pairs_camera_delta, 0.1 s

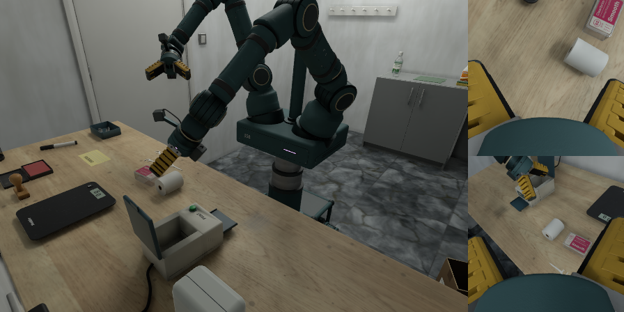R -220 -264 934, 6 75 -66, -100 3 -6, 87. L -173 16 738, -59 62 52, 32 -40 85, 87. Camera 511, 0 -89 -46

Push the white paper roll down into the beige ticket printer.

L: position x=-5 y=+0 z=+42 rotation rx=+0.3 ry=+9.6 rz=+3.2
